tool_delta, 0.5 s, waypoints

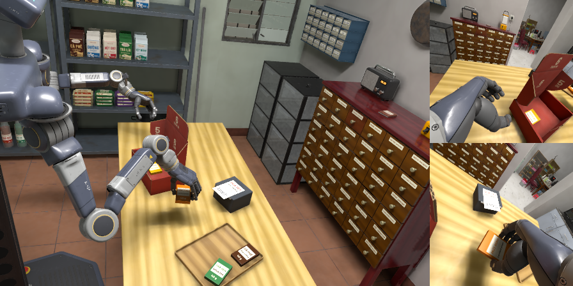R 1 786 931, 0 100 0, 100 0 7, 50, tips 16 13 124, 21 78 125, 4 78 125, -12 78 122, -27 90 109. L -222 728 1385, 30 64 -71, -92 0 -39, 45, tips 15 -17 124, 21 -76 125, 4 -77 125, -13 -77 122, -27 -79 109. Base. Camera 1727, 8 51 86, 99 -15 0

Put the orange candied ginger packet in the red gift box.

R599403491500500447485t500507499i500496499m501497500r499499500l500499500 L500500500500500500501t500500500i500500500r500500500l500500500 B500500500
